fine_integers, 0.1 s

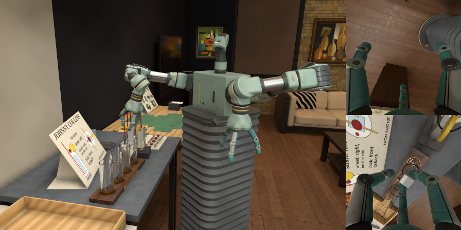R 491 -166 232, 20 -19 -96, -69 67 -27, 35, tips 0 -31 147, 20 10 149, -20 10 150. L 320 439 272, 0 0 -100, 0 -100 0, 142, tips 0 82 147, 71 -41 147, -71 -41 147. Base. Camera 1048 1115 670, -52 -81 -26, -84 54 1
49069,-16559,23193,-11711,27710,-3882,3484,0,-3140,14667,1986,1000,14878,-2037,983,14958,31980,43930,27158,31394,2,-34,14210,0,8200,14657,7109,-4104,14653,-7108,-4105,14653,0,0,0

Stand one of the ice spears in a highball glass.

49023,-16591,19375,-11699,27696,-3866,1982,0,-3139,14669,1350,885,14685,-1401,808,14700,31977,43945,27155,31398,3,-29,14210,0,8201,14656,7109,-4104,14653,-7108,-4105,14653,-3,-4,-1
